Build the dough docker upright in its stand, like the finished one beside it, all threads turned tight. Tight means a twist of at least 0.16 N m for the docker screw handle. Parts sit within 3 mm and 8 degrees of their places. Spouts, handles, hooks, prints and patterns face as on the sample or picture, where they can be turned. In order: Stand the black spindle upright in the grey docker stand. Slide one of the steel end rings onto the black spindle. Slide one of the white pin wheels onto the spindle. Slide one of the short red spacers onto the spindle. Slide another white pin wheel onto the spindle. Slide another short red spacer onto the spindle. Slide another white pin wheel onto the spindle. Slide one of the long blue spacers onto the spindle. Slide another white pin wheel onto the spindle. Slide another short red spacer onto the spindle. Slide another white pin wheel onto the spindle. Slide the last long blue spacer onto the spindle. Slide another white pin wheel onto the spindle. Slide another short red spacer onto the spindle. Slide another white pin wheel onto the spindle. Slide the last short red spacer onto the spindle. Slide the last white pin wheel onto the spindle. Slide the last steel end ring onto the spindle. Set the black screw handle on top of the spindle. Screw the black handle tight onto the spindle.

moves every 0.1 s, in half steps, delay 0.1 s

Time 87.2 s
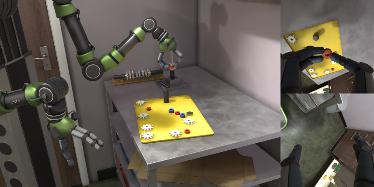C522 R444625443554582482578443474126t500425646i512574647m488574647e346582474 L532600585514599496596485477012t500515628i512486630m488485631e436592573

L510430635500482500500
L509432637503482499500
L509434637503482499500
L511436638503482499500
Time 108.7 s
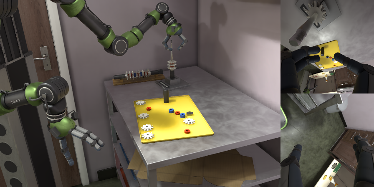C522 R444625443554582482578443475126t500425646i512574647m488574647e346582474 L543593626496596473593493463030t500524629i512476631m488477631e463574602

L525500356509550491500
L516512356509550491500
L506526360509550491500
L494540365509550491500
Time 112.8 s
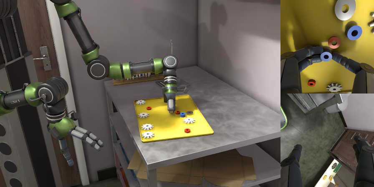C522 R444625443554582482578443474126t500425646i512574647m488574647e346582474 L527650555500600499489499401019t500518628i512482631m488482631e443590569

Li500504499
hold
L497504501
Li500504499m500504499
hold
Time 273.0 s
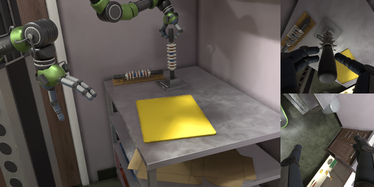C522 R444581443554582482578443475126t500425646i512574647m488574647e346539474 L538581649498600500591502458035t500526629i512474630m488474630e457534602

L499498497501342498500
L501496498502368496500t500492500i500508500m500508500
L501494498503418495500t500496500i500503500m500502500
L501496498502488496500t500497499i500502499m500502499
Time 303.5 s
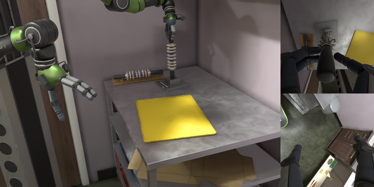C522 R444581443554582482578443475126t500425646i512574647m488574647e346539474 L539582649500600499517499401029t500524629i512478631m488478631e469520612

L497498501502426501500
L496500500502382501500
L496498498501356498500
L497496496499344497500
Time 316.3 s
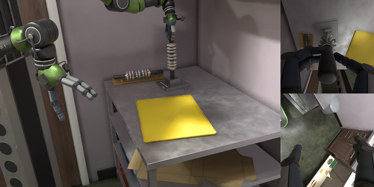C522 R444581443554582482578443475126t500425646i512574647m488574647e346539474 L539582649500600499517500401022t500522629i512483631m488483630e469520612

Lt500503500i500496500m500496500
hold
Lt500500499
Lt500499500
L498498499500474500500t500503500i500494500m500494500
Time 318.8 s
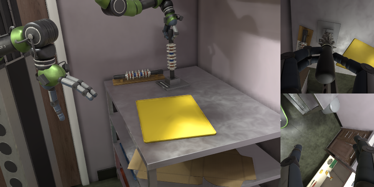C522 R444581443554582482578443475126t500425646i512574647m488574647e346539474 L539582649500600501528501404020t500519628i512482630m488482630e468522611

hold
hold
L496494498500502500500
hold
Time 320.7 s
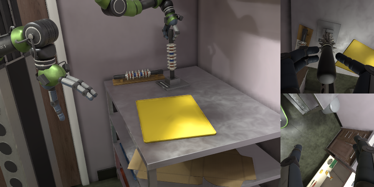C522 R444581443554582482578443475126t500425646i512574647m488574647e346539474 L539582649499600501563501422037t500528629i512474631m488474630e460530606

L497496496499340497500t500497500i500503500m500503500
L500496496499340497500t500498499i500502499m500502499
L502496496502348496500t500497500i500503500m500503500
L501496498502392496500t500490500i500510500m500510500
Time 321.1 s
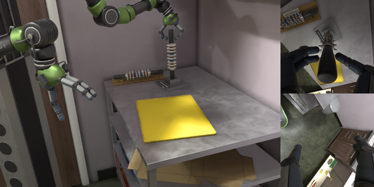C522 R444581443554582482578443474126t500425646i512574647m488574647e346539474 L538582649498600499600502500033t500526629i512475630m488475630e453538596

L501496498502448496500t500499500i500501500m500501500
L499496497501526498500t500496498i500503499m500503499
L496498498500590500500t500501500i500505500m500505500
L496498498500632500500i500505500m500504500
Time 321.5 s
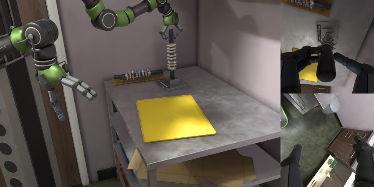C522 R444581443554582482578443475126t500425646i512574647m488574647e346539474 L539582649500600500596500529026t500522629i512479630m488479630e453539594

L498498499499652497500t500501501m500504500
L499496497499658497500i500500499m500499500
L501494498497660496500t500497498i500501499m500501499
L499494497497660496500t500494497i500503498m500503499
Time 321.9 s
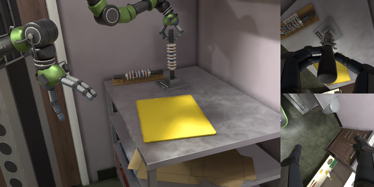C522 R444581443554582482578443475126t500425646i512574647m488574647e346539474 L538582649498600501583502445023t500523629i512482631m488483630e459531604

L499494497496652498500t500492496i500505498m500505498
L498494495496610498500t500494497
L498492495496562498500
hold
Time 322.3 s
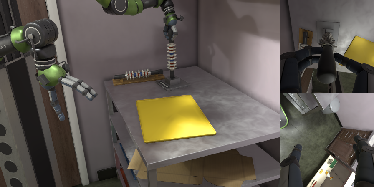C522 R444581443554582482578443475126t500425646i512574647m488574647e346539474 L539582649500600500523500403020t500520628i512482630m488484630e468521611

Lt500494498i500506498
hold
hold
Lt500497499i500504499m500502500
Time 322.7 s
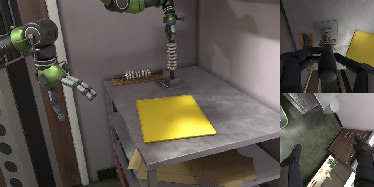C522 R444581443554582482578443475126t500425646i512574647m488574647e346539474 L538582649500600499517499401020t500520628i512482631m488485630e468521611

Lt500500499i500501500m500500499
Lt500502500i500499500m500498500
Lt500503499i500497499m500497499
Lt500503499i500497499m500496500
hold
Lt500499500
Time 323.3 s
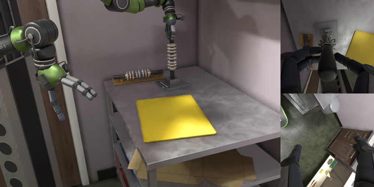C522 R444581443554582482578443475126t500425646i512574647m488574647e346539474 L539582649500600499517499401026t500524628i512479631m488481630e469520612

hold
L498500499502474501500t500503501i500495500m500493500
L498500499502428501500t500505501
L498500499500382500500t500505501i500495500
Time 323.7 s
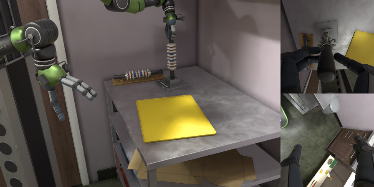C522 R444581443554582482578443475126t500425646i512574647m488574647e346539474 L539582649500600500523500403030t500524628i512476631m488478630e467522611

L496496498501356498500m500497501
L496496498499344497500
L497496496499340497500
L497496496499340497500t500499500i500501500m500501500
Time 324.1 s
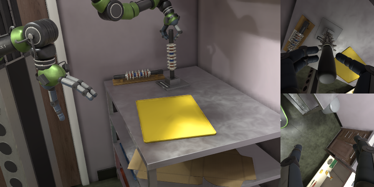C522 R444581443554582482578443475126t500425646i512574647m488574647e346539474 L538582649499600501578501438037t500528629i512473631m488473631e459531604

L500496496501340498500t500495498i500504498m500504498
L501496498502368496500t500493501i500508500m500508500
L504494497503416495500t500489501i500512500m500512500
L501496498502478496500t500493501i500508501m500507501
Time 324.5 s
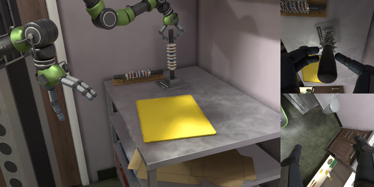C522 R444581443554582482578443475126t500425646i512574647m488574647e346539474 L538582649499600499597501526028t500523629i512477630m488478630e453539594

L499500497501534498500t500496498i500502499m500502499
L496502498500572500500t500493495i500504497m500504497
L496502498500594500500t500489492i500507495m500507495
L498500499499586497500
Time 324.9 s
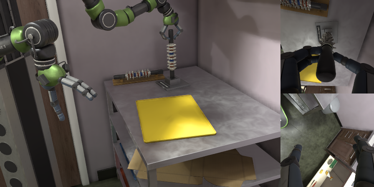C522 R444581443554582482578443475126t500425646i512574647m488574647e346539474 L539582649500600500599500517021t500519629i512481630m488482630e453538595

L498498499499558497500t500489494i500510496m500509497
hold
hold
hold
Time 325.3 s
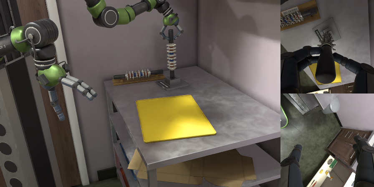C522 R444581443554582482578443475126t500425646i512574647m488574647e346539474 L539582649500600500598500480019t500518628i512481629m488482629e454536599

hold
Lt500492496i500507497m500506497
Lt500497499i500503499m500502499
Lt500501500i500499500m500499500
Lt500502500i500498500m500498500
Lt500503500i500497500m500496500
Lt500504500i500496500m500495500
Lt500512500i500490500m500487500
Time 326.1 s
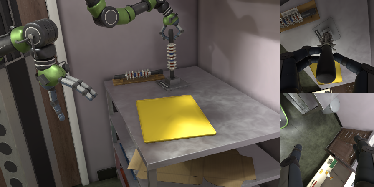C522 R444581443554582482578443475126t500425646i512574647m488574647e346539474 L539582649500600500598500479025t500521628i512479630m488480630e454536599

Lt500510501m500490501
Li500493501
hold
L498496499
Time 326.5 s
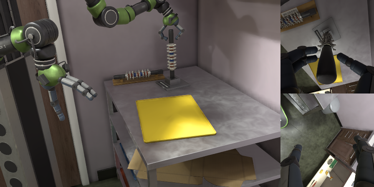C522 R444581443554582482578443475126t500425646i512574647m488574647e346539474 L539583649500600500598500479045t500531629i512470631m488470631e454536599

L500496509
L503496521
L503494539
L498494553
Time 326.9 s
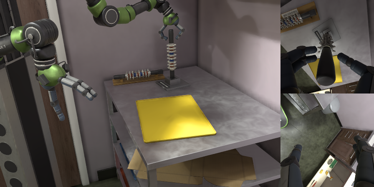C522 R444581443554582482578443475126t500425646i512574647m488574647e346539474 L539582652500600500598500479045t500532629i512469631m488469631e456535601

L479490550500502500500
L453490539
L428488522500504500500
L414488511500504500500
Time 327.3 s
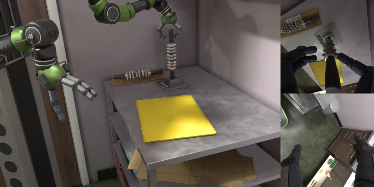C522 R444581443554582482578443475126t500425646i512574647m488574647e346539474 L534581659500600499597500478045t500532629i512469631m488469631e454534604

L422488503500504500500
L439492501500504500500
L464494500
hold
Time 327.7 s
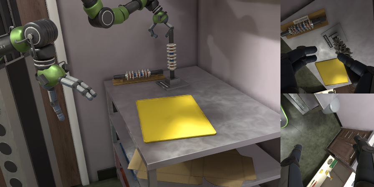C522 R444581443554582482578443474126t500425646i512574647m488574647e346539474 L524580660500600500597499475045t500532629i512469631m488469631e448538602

hold
hold
hold
hold
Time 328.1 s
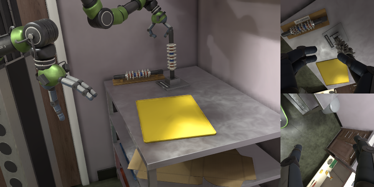C522 R444581443554582482578443475126t500425646i512574647m488574647e346539474 L523580660500600499597500475045t500532629i512469631m488469631e448538602

L486498497
L470498498
L440498499
L413498499
L393498500
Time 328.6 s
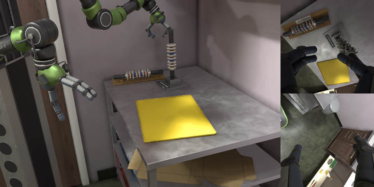C522 R444581443554582482578443475126t500425646i512574647m488574647e346539474 L518580660500600499597500475045t500532629i512469631m488469631e443540600

L389498498
L407498498
L432498497
L461498498
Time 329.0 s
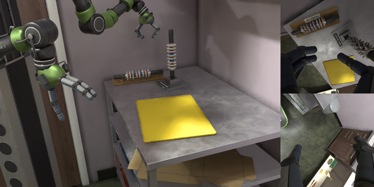C522 R444581443554582482578443475126t500425646i512574647m488574647e346539474 L502580660501600500597499475045t500532629i512469631m488469631e435544596

hold
L494498499
hold
L498498499
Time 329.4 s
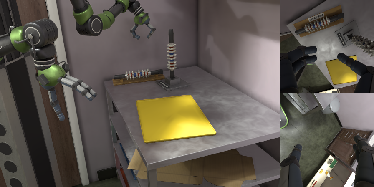C522 R444581443554582482578443475126t500425646i512574647m488574647e346539474 L499580660500600499597500475045t500532629i512469631m488469631e434545595

hold
hold
hold
hold
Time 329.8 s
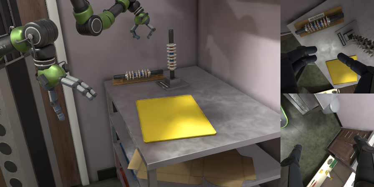C522 R444581443554582482578443475126t500425646i512574647m488574647e346539474 L498580660500600499597500475045t500532629i512469631m488469631e434545595

hold
hold
hold
hold
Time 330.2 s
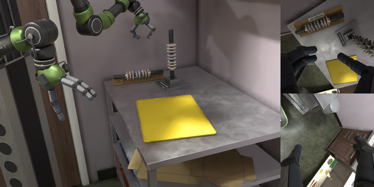C522 R444581443554582482578443475126t500425646i512574647m488574647e346539474 L499580660500600499597500475045t500532629i512469631m488469631e434545595

done
